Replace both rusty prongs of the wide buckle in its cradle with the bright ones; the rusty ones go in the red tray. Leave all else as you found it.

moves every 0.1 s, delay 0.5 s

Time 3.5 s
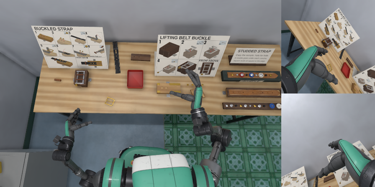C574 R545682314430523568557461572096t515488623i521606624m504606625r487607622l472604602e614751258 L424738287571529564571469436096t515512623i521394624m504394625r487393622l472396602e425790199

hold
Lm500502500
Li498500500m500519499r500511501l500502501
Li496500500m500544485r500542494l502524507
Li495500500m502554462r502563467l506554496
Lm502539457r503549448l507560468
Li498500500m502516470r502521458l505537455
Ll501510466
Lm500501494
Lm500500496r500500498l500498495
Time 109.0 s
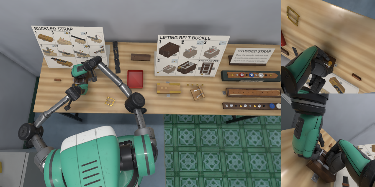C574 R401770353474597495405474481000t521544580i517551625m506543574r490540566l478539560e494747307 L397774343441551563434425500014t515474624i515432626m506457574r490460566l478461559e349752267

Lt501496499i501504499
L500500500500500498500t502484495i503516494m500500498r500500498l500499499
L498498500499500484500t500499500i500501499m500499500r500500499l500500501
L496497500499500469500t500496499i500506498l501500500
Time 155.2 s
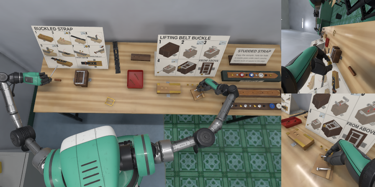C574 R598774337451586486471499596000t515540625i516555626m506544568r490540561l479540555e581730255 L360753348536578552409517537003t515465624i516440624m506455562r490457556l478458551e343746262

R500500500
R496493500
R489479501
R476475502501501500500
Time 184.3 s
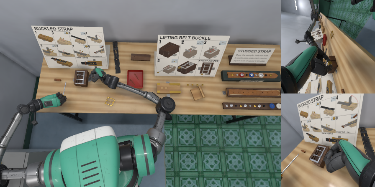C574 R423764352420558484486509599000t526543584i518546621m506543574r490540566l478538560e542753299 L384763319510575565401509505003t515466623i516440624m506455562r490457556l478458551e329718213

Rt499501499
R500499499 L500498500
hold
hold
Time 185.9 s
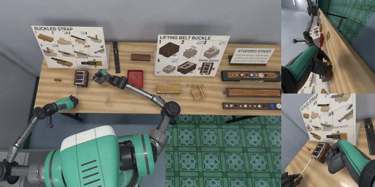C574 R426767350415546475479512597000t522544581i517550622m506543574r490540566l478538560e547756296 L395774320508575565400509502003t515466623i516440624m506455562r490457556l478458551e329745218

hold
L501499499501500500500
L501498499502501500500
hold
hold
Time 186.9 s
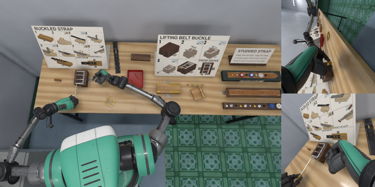C574 R426767350415546475479512597000t521544581i517550622m506543574r490540566l478538560e547756296 L396774320509574566400509503003t515466623i516440624m506455562r490457556l478458551e329744218

L499500503
L500500503
L500500504
L500500505
L500499509
L501499511
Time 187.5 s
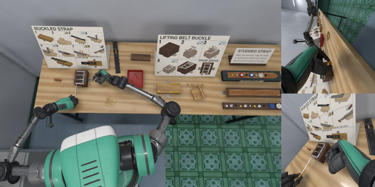C574 R426767350415546475479512597000t521544581i517550622m506543574r490540566l478538560e547756296 L395774321509574567400509503003t515466623i516440624m506455562r490457556l478458551e329746218

L501499512
L501499510
L500500509
L500499508
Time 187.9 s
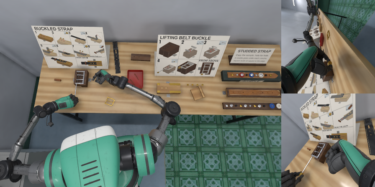C574 R426767350415546475479512597000t521544581i517550622m506543574r490540566l478538560e547756296 L395774323509574566400509503003t515466623i516440624m506455562r490457556l478458551e330750221

L500500510
L501499514
L501500515
L500499514
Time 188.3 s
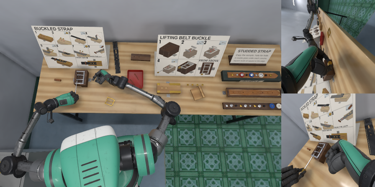C574 R426767350415546475479512597000t521544581i517550622m506543574r490540566l478538560e547756296 L396774328509574566400509503003t515466623i516440624m506455562r490457556l478458551e332755226

L500499511
L501499509
L501499508
L500500509
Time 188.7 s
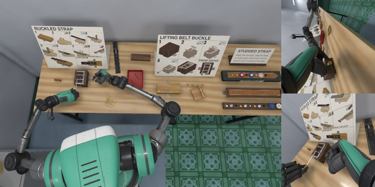C574 R426767350415546475479512597000t521544581i517550622m506543574r490540566l478538560e547756296 L396774333509574566400509503003t515466623i516440624m506455562r490457556l478458551e334759231

L500500510
L501500510
L500499507
hold
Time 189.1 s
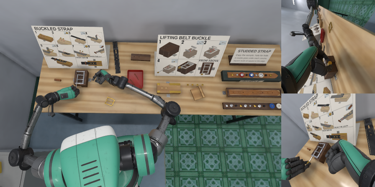C574 R426767350415546475479512597000t521544581i517550622m506543574r490540566l478538560e547756296 L396774337509574566400509503003t515466623i516440624m506455562r490457556l478458551e336761235

hold
L500499499
hold
hold
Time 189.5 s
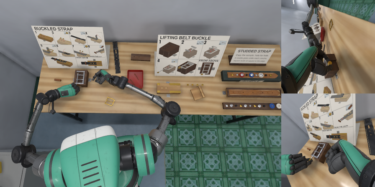C574 R426767350415546475479512597000t521544581i517550622m506543574r490540566l478538560e547756296 L396774341509574566400509503003t515466623i516440624m506455562r490457556l478458551e338763239

L500500501500499500500
L500500502
L501499503501499500500
L501499503
L501499503
L500499503
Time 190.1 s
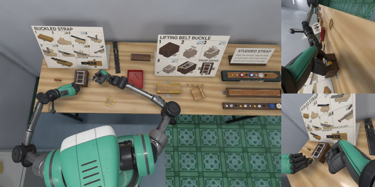C574 R426767350415546475479512597000t521544581i517550622m506543574r490540566l478538560e547756296 L396774341509574567400509503003t515466623i516440624m506455562r490457556l478458551e338763239

hold
hold
L500500500
hold
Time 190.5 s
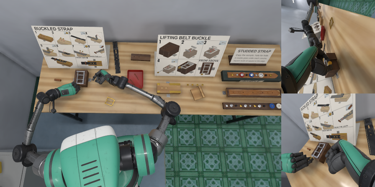C574 R426767350415546475479512597000t521544581i517550622m506543574r490540566l478538560e547756296 L396774343508574567400509502003t515466623i516440624m506455562r490457556l478458551e338763240

hold
R495498501506493498500 L500500500500500502500
R489496503513486496500 L501500501500500505500
R486495504517482496500 L502500501500500511500
R486496503517482495500 L503500500500500516500
R487496503517482495500 L503500500500500519500t502486495i502512496
R486495503517482495500 L503500500500500520500
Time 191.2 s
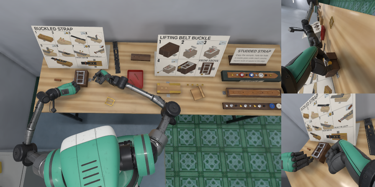C574 R426767350416547474476510596000t521544581i517550622m506543574r490540566l478538560e546756296 L396774343507574567400508502003t515466623i516440624m506455562r490457556l478458551e339763241

R486495503517482495500 L503501500500500520500
R486495502517482495500 L503501500500500519500
R486496502517482495500 L503501500501500519500
R486496503517482496500 L503501500501500519500
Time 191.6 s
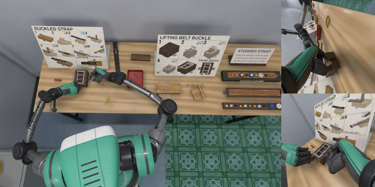C574 R421766351426558467455492589000t521544581i517550622m506543574r490540566l478538560e539755301 L396774343495574567400492502003t515466623i516440624m506455562r490457556l478458551e339761245

R486496502517482496500 L502501500500500518500
R486496502517482495500 L502501500500500515500
R486495502517482495500e473485508 L501500500500500509500
R486496501517482495500
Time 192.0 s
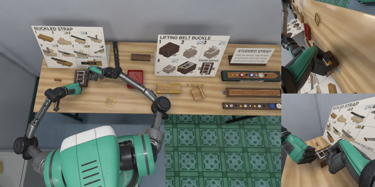C574 R416764352439571465433477570000t521544581i517550622m506543574r490540566l478538560e528754305 L397774343475570567407464502003t515466623i516440624m506455562r490457556l478458551e342759253

R486497501517482495500
R485498500517482495500
R483500500517483495500
R482502500517483495500
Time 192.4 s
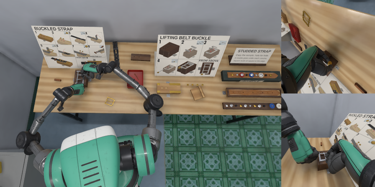C574 R411763353453583469416468543000t521544581i517550622m506543574r490540566l478538560e517750308 L397774343459561568417444501003t515466623i516441624m506455562r490457556l478458551e344757258

R482504499516482495500
R483505499515483496500
R489504499510489497500
R496501499505496499500
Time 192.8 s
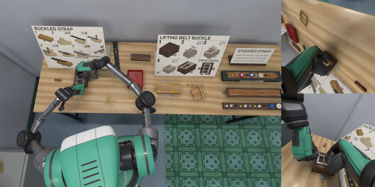C574 R405763354465592480406467512000t521544581i517550622m506543574r490540566l478538560e504744309 L397774343459561567418443502003t515466623i516440624m506455562r490457556l478458551e344757258

hold
hold
hold
hold
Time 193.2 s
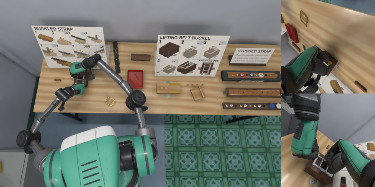C574 R398765354475597494405474481000t521544581i517550622m506543574r490540566l478538560e492739308 L397774343459561568418443502003t515466623i516440624m506455562r490457556l478458551e344757258

R500507501
R501513501
R501513500
R500509500
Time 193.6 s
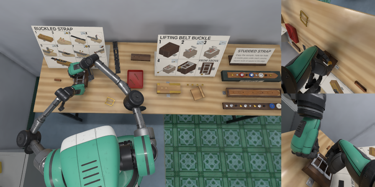C574 R398765354475597495405474481000t521544581i517550622m506543574r490540566l478538560e492739308 L397774343459561568418443502003t515466623i516440624m506455562r490457556l478458551e344757258

R500507500
R500506500
R500504500
hold
hold
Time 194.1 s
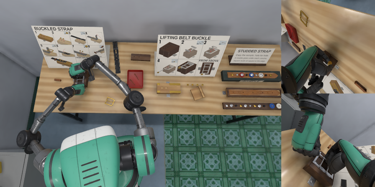C574 R398769354475597495405474481000t521544581i517550622m506543574r490540566l478538560e493742308 L397774343459561568418443502003t515466623i516440624m506455562r490457556l478458551e344757258

Ri497499502 Lt501493498i501506498
Lt501500500i500501500
Ri498500499 Lt500501500i500499500
Ri498498500 L500500500t500501500i500498500
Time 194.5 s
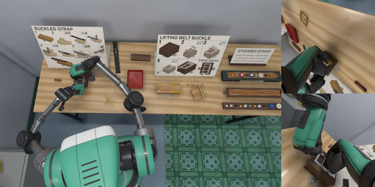C574 R398771354474597495405474481000t521544581i517550622m506543574r490540566l478538560e492743308 L397774343459561568418443502003t515466623i516440624m506455562r490457556l478458551e344757258

Ri499496499 Lt500502500i500498500
Ri500495499 Lt500502500i500497500
Ri500494497 Lt500502500i500498500
Ri500494498 Lt500504500i500498500m500500502r500500503l500501501
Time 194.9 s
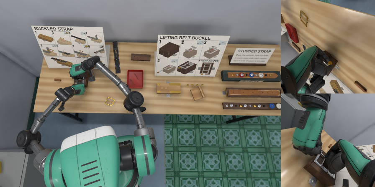C574 R398771354474597495405474481000t521544581i517548624m506543574r490540566l478538560e493742308 L397774343459561568418443502005t516467624i516439624m506455562r490457556l478458551e344757258

Ri501494498 Li500498501m500502507r500502506l501502505
Ri501493496 Lt500503501i499497501m500502508r500501504l500502504
Ri501496498 L499498500498499491500m500500505r500502505l500500504
L497496499494497475500m500500502l500501504
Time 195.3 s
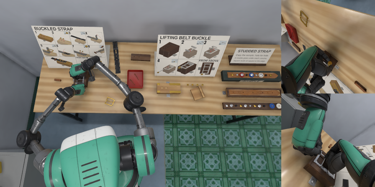C574 R398771354474596495405474481000t521544581i517546624m506543574r490540566l478538560e492742308 L397774343459561568418443501008t515469624i516436624m506455562r490457556l478458551e344757258

L495495499493497463500m500500502r500502503l501501504
L494496499496499458500i499497501m500500502r500500502
Ri501496498 L493498499498500458500m500500502
L493500500499499458500m500500502
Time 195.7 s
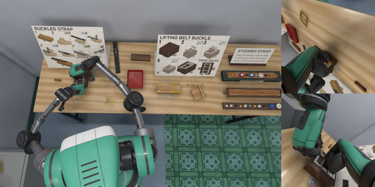C574 R397771354474596495405474481000t521544581i518543622m506543574r490540566l478538560e492742308 L397774343459562567418443502012t515473624i516434625m506457569r490458561l478460555e344758258

L493502501499499458500m500499502
Ri500496498 L493503502500499457500
Ri500494498 L493504503500500457500r500500501
L494506503500500458500
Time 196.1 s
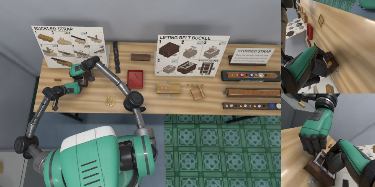C574 R398771354474597495405474481000t521544581i518544623m506543574r490540566l478538560e492742308 L396773342494579562400491502013t515474625i515433626m506457572r490460565l479461559e340762246

Ri501494497 L496506502500500467500t500501500
Ri501493496 L499504501500500482500
Ri501495497
Ri500496498
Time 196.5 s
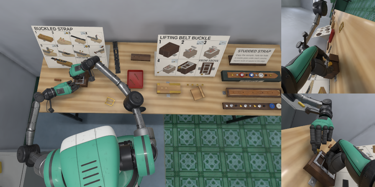C574 R397771354474596495405474481000t521544581i518543622m506543574r490540566l478538560e492742308 L395773342539569561413549501015t515474625i515431626m507456574r490459565l479461559e345774237

Ri499494497
Ri500497498
Ri500496498
Ri500494497
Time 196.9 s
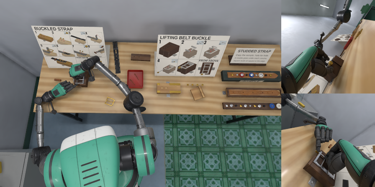C574 R397770354474596495405474481000t521544581i520541622m506543574r490540566l478538560e492742308 L394774343562549561438578501015t515474625i515431626m507456574r490460566l479461559e353783236

hold
hold
hold
Ri501494497 L501500501
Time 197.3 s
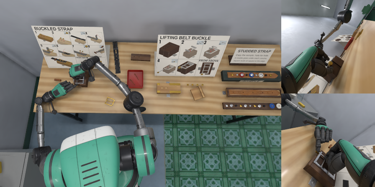C574 R397770354474596495405474481000t521544581i518542622m506543574r490540566l478538560e492742308 L394774343562549561437578501016t515475625i515431626m507456574r490460566l479461559e353783236

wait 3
L501500502t500494500i501508500
L501500503
Lt500494499
L501500501t500495499i500506498
Lt500498500i500501499
Ri501495498 L501500500500500503500
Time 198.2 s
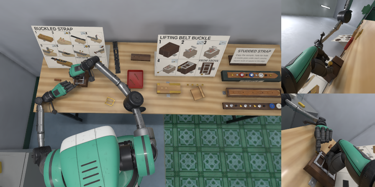C574 R397770354474596495405474481000t521544581i518541622m506543574r490540566l478538560e492742308 L394774343562549561437578501013t515473625i515433626m507456574r490460566l479461559e353783236

L502499500500500517500e482482500
L504497500500500531500i500501500
Ri500496498 L505495500500500539500t500499500
Ri500497498 L506496500501500541500
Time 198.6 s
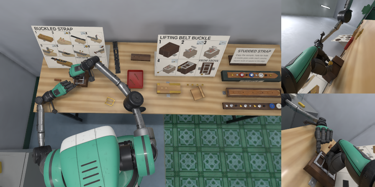C574 R397770354474596495405474481000t521544581i518541622m506543574r490540566l478538560e492742308 L395774344562549561437578501005t515468624i515440625m506456574r490460566l479461559e353783237

Ri500497498 L506497500501500541500t500498500i500502500
Ri499500499 L507498500501500541500t500498499
L506498500501500541500
L506500501501500541500t500498499i500502499
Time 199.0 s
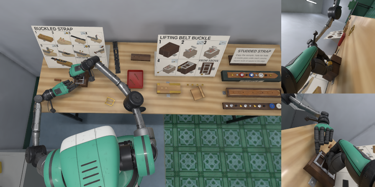C574 R397770354474597495405474481000t521543581i519541622m506543574r490540566l478538560e492742308 L395774344541568561414551501005t515468625i515439626m506456574r490460566l479461559e344773238

Ri499500500 L506501501501500540500
L506502501501500540500t500498500
Ri499498500 L506502500501500541500
Ri499497499 L505502500501499538500t500497499
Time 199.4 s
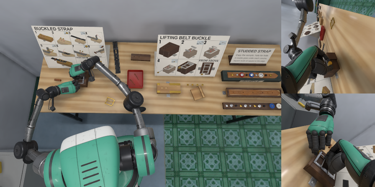C574 R398771354474597495405474481000t521544581i518543622m506543574r490540566l478538560e492742308 L396773344497579562400494502005t515468624i515439626m506456574r490460566l479461559e340760247

Ri500495498 L503501500500499525500
L501501500500500510500
hold
Li501503499
